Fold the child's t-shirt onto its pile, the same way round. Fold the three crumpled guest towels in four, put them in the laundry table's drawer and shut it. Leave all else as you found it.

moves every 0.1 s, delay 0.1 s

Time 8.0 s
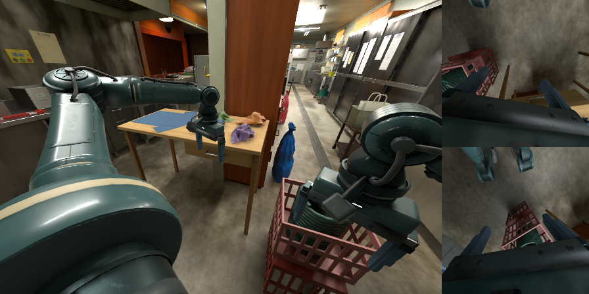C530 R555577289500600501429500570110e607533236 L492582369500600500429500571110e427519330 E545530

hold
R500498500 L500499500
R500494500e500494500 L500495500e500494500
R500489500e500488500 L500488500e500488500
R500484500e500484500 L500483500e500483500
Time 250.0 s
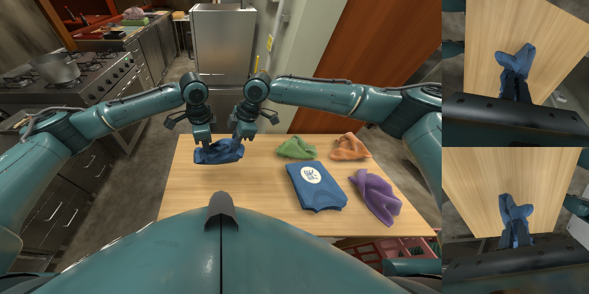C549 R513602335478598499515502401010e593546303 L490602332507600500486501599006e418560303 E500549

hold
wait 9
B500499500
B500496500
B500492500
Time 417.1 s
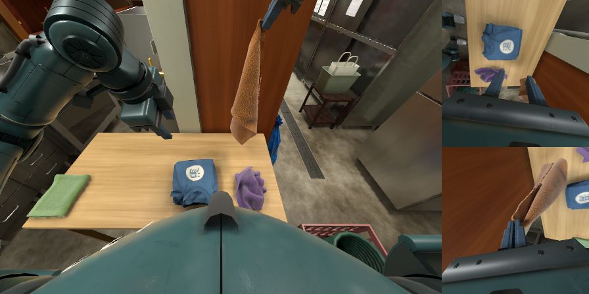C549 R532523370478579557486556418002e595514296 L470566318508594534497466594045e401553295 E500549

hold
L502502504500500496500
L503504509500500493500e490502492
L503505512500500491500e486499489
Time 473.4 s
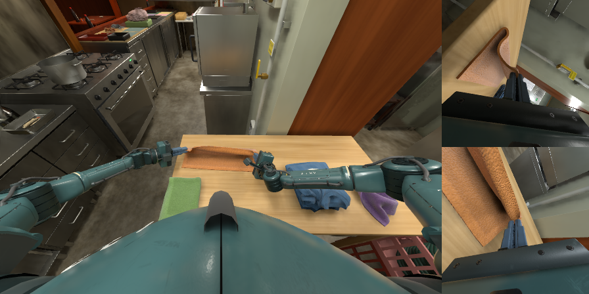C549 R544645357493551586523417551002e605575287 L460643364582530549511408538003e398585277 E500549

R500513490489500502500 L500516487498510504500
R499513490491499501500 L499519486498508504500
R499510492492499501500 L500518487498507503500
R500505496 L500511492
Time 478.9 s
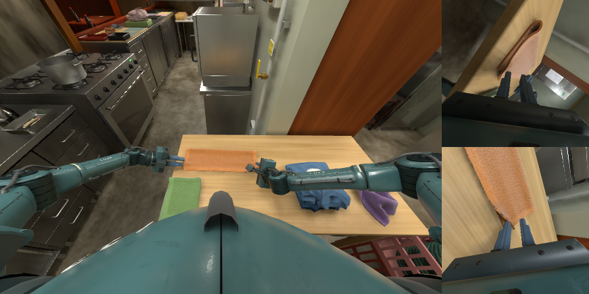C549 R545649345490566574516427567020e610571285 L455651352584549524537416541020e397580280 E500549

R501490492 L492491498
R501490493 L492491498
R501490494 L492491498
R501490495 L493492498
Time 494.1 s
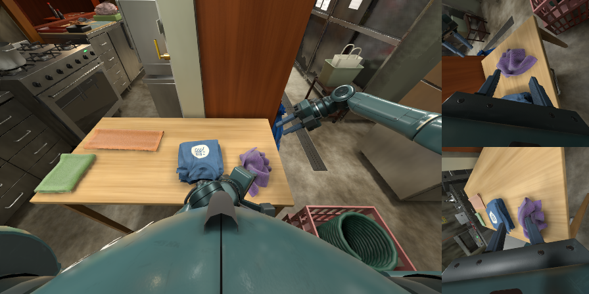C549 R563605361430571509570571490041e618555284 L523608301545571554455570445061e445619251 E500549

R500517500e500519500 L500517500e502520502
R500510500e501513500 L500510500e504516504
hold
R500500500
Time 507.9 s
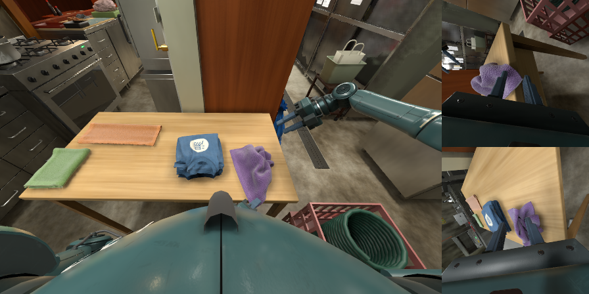C549 R563603361430571509570571490041e618553284 L533637296562550560464586465029e424613255 E500549

L500499500
L500499500500500500491
L500499500
L500499500500500500495
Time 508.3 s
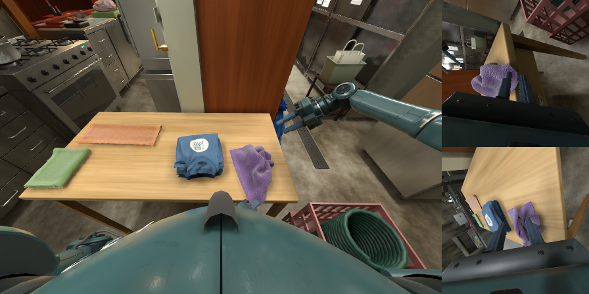C549 R563603361430571509570571490041e618553284 L533637296562550560464586465012e424613255 E500549

L500499500
L500499500500500500497
hold
L500500500500500500504
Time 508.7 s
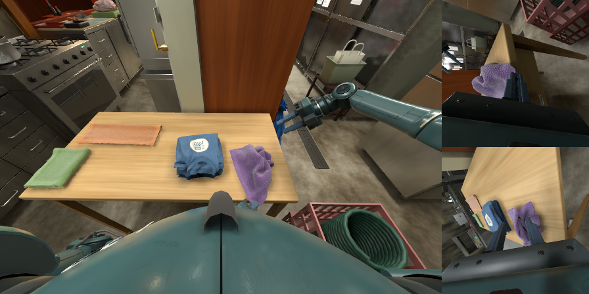C549 R563603361430571509570571490041e618553284 L533636296562550560464587465003e424613255 E500549

L500500500500500500497
L500500500500500500497
hold
hold
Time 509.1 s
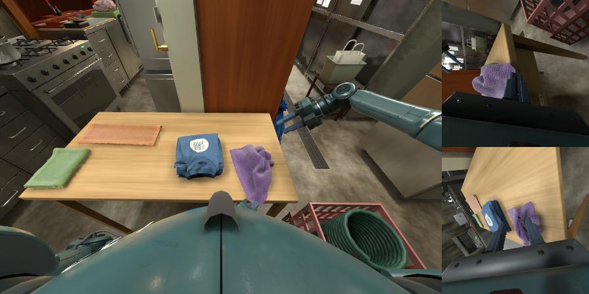C549 R563603361430571509570571490041e618553284 L533636296562550560464587465003e424613255 E500549

hold
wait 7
R496500499498503499500
R492500497496505497497
R489500497494506496500
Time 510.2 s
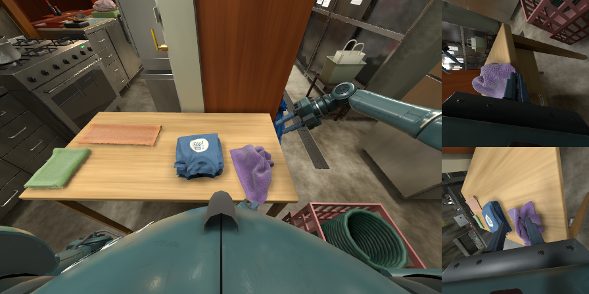C549 R561604361432572510571569485039e618552284 L533636296562550560464587465003e424613255 E500549

R488500497493507496500
R486501496492508496500
R485502496492509496500
R484502496492510495500
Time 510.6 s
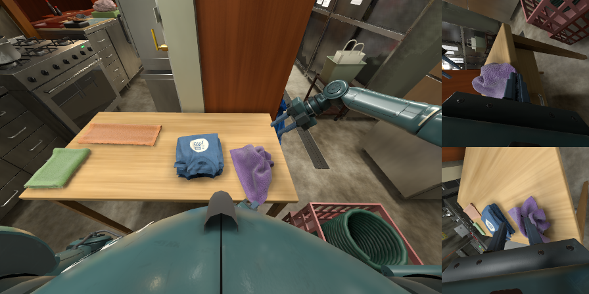C549 R555604359437577509572562469038e617550285 L533636296562550560464587465003e424613255 E500549

R483502496491511494497
R482502496490511494500e492489509
R482503496490511495500e490490511
R482504496490511494500e489491511
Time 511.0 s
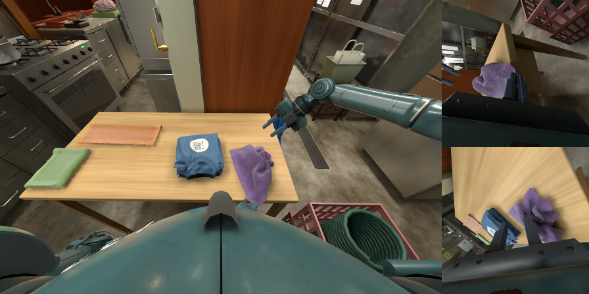C549 R548605357446584508570550449035e614546289 L533637296562550560464587465003e424613255 E500549

R481505496490512494500e486491514
R480505497490512494500e483493515
R480505497489512494497
R481506497490512494500
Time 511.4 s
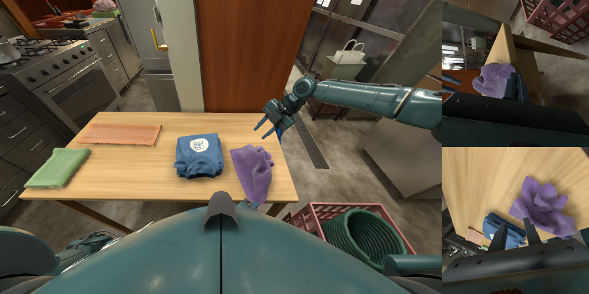C549 R539607356454589503562534430032e607543295 L533636296562550560464587465003e424613255 E500549

R481507498491513494500 L500501500
R481510498492513494500
R481514498493513494500
R482518498494513495500
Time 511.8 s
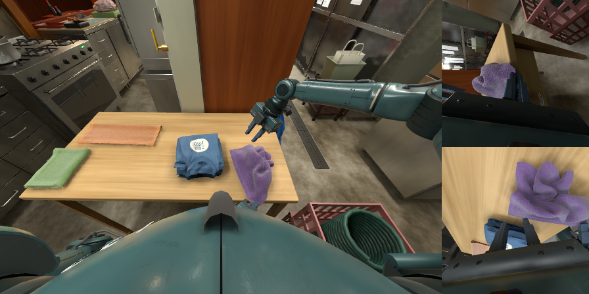C549 R530612355463593499549519415032e598542301 L533637296562550560464587465003e424613255 E500549

R483521498494513495500e480502511
R484522498494512495500e476503512
R484521499495511495500
R486521499496510496500
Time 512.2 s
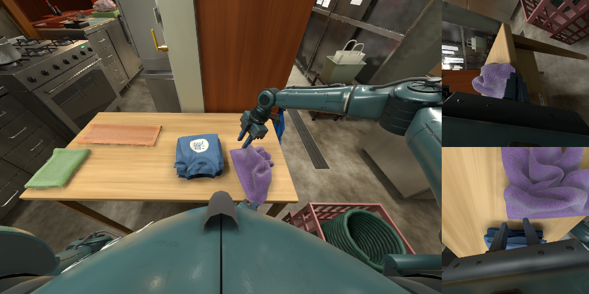C549 R523622354470595497534508406032e589544305 L533637296562550560464587465003e424613255 E500549

R487521499496510496500
R489518500496509496500
R490515500497507497500
R494509500
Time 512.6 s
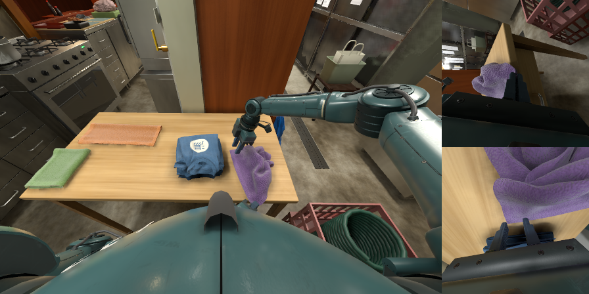C549 R517630354474597495521501402032e581548308 L533637296562550560464587465003e424613255 E500549

R498503500499501500500
hold
R500500500500500500500
hold
R500501500
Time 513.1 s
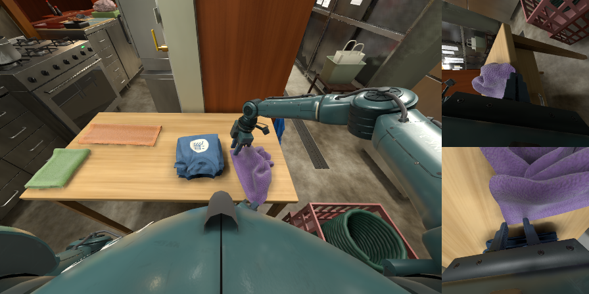C549 R517631354474597495520500402032e580549308 L533637296562550560464587465003e424613255 E500549

R499502500500500500497
R499504501500500500497
R498504501
R498503501
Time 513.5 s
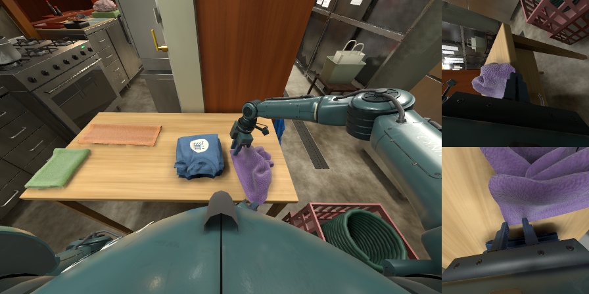C549 R516632354474597495520500402029e579550308 L533637296562550560464587465003e424613255 E500549

R499503501
hold
hold
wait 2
R499502500
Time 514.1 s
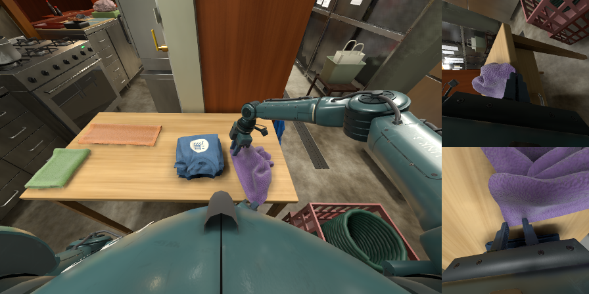C549 R516633354474597495520500402029e579550308 L533637296562550560464587465003e424613255 E500549

R499503500
R499503500500499500500
R499503500
R499503500
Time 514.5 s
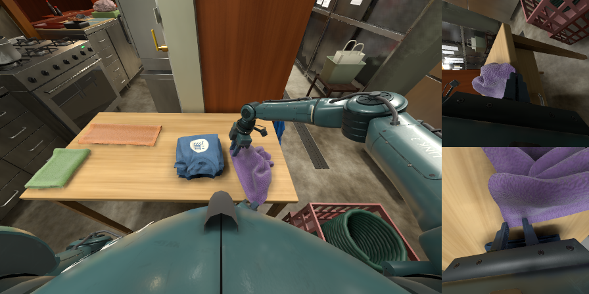C549 R516634354475597495521500402029e578551308 L533637296562550560464587465003e424613255 E500549

R499503500
R499503500
R499503500
R500503499
R500503499500500500497
